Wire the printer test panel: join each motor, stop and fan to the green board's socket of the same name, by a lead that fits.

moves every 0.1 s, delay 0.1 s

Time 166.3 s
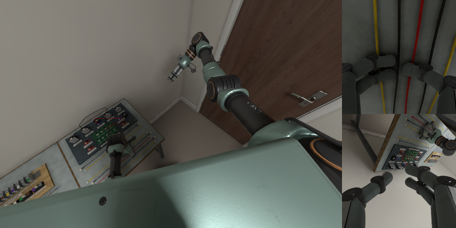C559 R501621384437571468488450414019t500481645i512518646m488517647e549580324 L430704296500600500570500429009t500514629i512487630m488487630e447629219

Li500505500m500505500
L500501499i500505500m500505500
L500502498i500505500
Li500505500m500505500
L501503497i500505500m500504500
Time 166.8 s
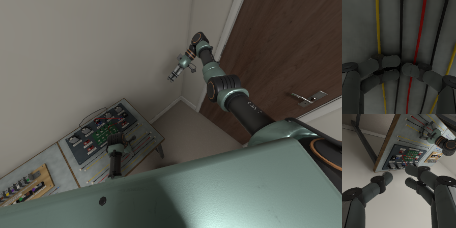C559 R501621384437571468488450414019t500481645i512518646m488517647e549580324 L430704296500600500570500429002t500513629i512494630m488494630e447629219

Li500505500m500504500
Lt500497499i500501499m500501499
Lt500491496i500505497m500505497
Lt500485492i500509494m500509494
Lt500485491i500510493m500511493
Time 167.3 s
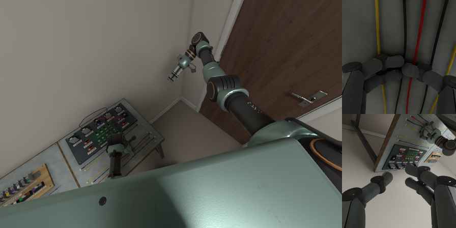C559 R501621384437571468488450414019t500481645i512518646m488517647e549580324 L430704296500600500570500429000t500512628i512499629m488498629e447629219

L500502499i500510494
L500503499t500487491m500510494
hold
hold
Li500511494
hold
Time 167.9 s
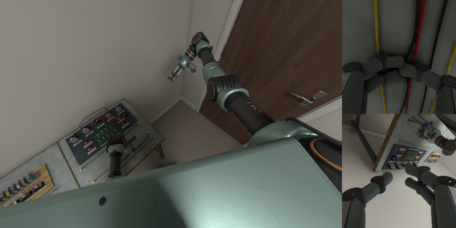C559 R501621384437571468488450414019t500481645i512518646m488517647e549580324 L430704296500600500570500429000t500509628i512499629m488500629e447630220

hold
Rt500501500i500499500m500499500 L500499498t500486491
L500495499
L499493500m500510494
L499490501501500499500t500486490i500512492m500511493
L497487504502500497500
L494483507504500495500t500485490
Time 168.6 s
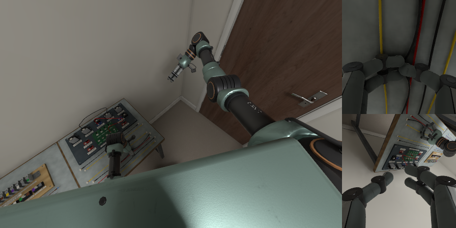C559 R501621384437571467488450414017t500482645i512517646m488516647e549580324 L430701296501600501570500429000t500509629i512499630m488500630e447629219

L490474514506501491500
L488465518508502488500
L489457520508505486500i500513491m500512492
L491452518509507484500
L495447514508509484500
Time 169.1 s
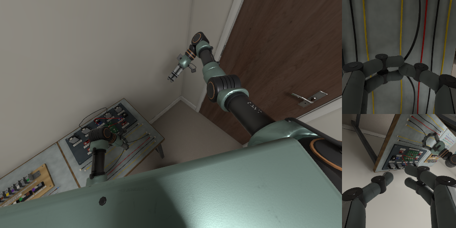C559 R501621384437571468488450414017t500482645i512517646m488516647e549580324 L426685305520597512567496426000t500508629i512499630m488499630e433629219

L498446509507510485500t500485489
L501445505506511486500
L503446504506512486500
L504448508507514486500
L504453515507514487500
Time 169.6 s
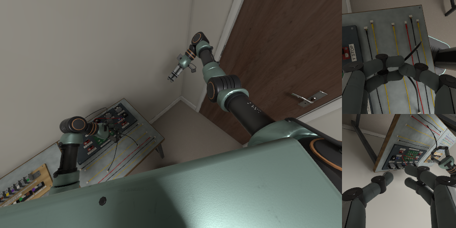C559 R501621384437571468488450414017t500482645i512517646m488516647e549580324 L426657310546587517549490413000t500508629i512499630m488500630e410623222

R500499498 L503459526509513487500
L503463534510511487500
L504467541512510488500
R500499497 L505470544512509489500
L508473545512508490500
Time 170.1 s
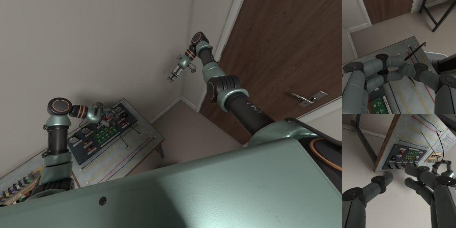C559 R501621384437571468488450414017t500482645i512517646m488516647e549580323 L428637326568571518528498404000t500508629i512499630m488500630e403618238

R500499497 L511475546512507490500
L515476545512507491500
R500499497 L519475543512507491500
L523474540512507492500
R500498497500499500500 L526472538512508493500
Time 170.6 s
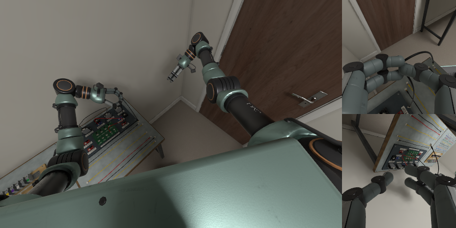C559 R501621383437571468488450414017t500482645i512517646m488516647e549581323 L435624349581554521516515402000t500508629i512499630m488500630e410613261

R500498497 L528471535511509494500
L530470532511509494500
R500499497 L533469528511509494500
L535467525511510494500
L537466522511511495500
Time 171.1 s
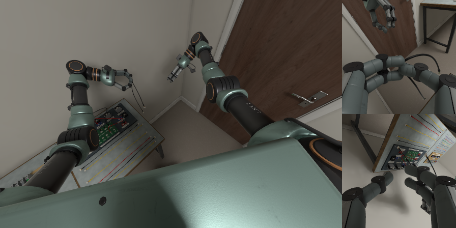C559 R500621383437571467488450414017t500482645i512517646m488516647e549581323 L451609367590540516502533406000t500508629i512499630m488500630e419601280

R500499497 L538466518510511495500
L540466514510510496500
R499499496 L542465511510511496500
L543465507510511497500
L542466503510511497500
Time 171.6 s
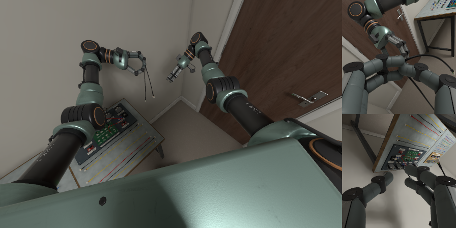C559 R500621383437571467488450414017t500482645i512517646m488516647e548581323 L471591376595531503487550414000t500508629i512499630m488500630e429585294

L544466499510512497500
R499498497 L541469496509511498500
L526480495505507499500
L509492496
hold
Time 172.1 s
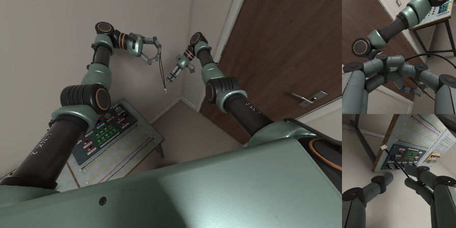C559 R499621383437571467489450414017t500482645i512517646m488516647e547582322 L489578376596528491475561425000t500508629i512499630m488500630e438569301

hold
hold
L500499496
R502498497
R502498496
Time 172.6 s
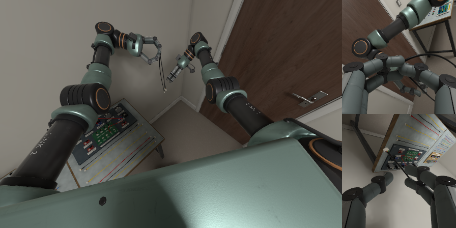C559 R499621383437571467489450414017t500482645i512517646m488516647e548582322 L489578376596528491475561425000t500508629i512499630m488500630e438569301

R501499495
hold
hold
hold
hold
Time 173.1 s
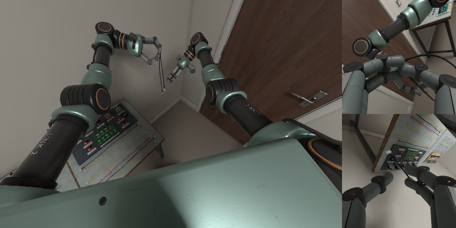C559 R500621382437571467488450414017t500482645i512517646m488516647e548583322 L489578376596528491475561425000t500508629i512499630m488500630e438569301

hold
hold
hold
hold
hold
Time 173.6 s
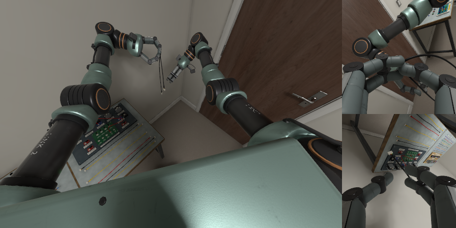C559 R500621382437571467489450414017t500482645i512517646m488516647e548583322 L489578376596528491475561425000t500508629i512499630m488500630e438569301

hold
hold
hold
hold
R493512492502502495500t500499500i500501500m500502500
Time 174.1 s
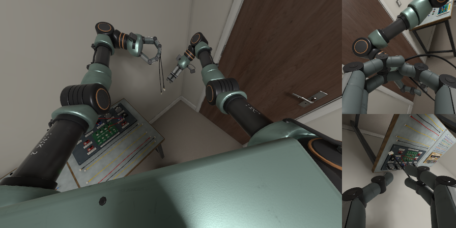C559 R500621382437571467489450414017t500482645i512517646m488516647e548583322 L489578376596528491475561425000t500508629i512499630m488500630e438569301

R485525486504504489500
R480532479506507487500
R479527479507509488500t500499500
R480522481506510491500 L499498496501500500500
R482514488505509494500
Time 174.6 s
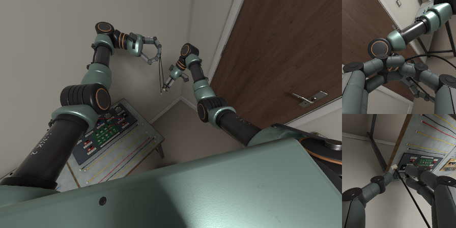C559 R492634375448583480471461413019t500481645i512518646m488518647e542598312 L489578376596528491475561425000t500508629i512499630m488500630e438569301

R486508497
R487504503501502498500
R488501507
R488501506
R492499503
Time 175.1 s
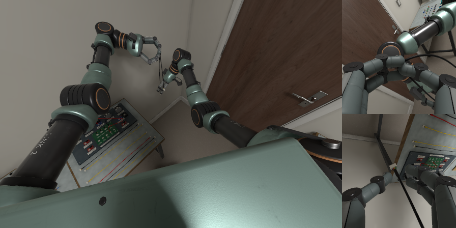C559 R485638376451586486463465414020t500481645i512518646m488518647e536601307 L489578376596528491475561425000t500508629i512499630m488500630e438569301

hold
L501499496
hold
hold
hold
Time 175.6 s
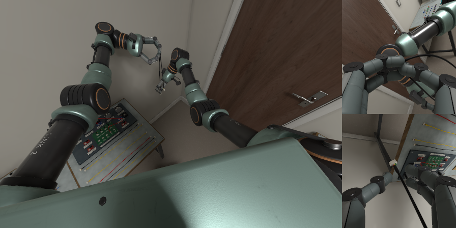C559 R483638376451586486463465414020t500481645i512518646m488518647e535599309 L489578376596528491475562425000t500508629i512499630m488500630e438569301

hold
R500499499
R500499500
hold
hold
hold
